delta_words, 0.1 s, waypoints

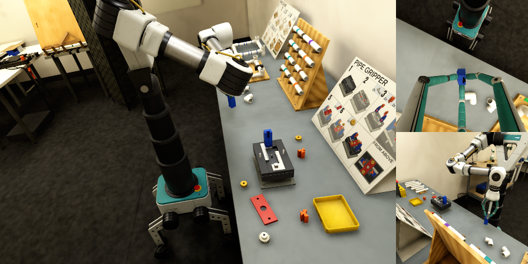R 38 630 1100, 0 100 1, 5 -1 100, 19, tips 0 -17 199, 14 8 199, -13 7 199. Base. Camera 740, -12 59 80, 98 19 0

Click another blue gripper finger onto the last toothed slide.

R right 20 up 60 near 70 tipaway 0 close 14t500506498i491495496m510495497 B500499500
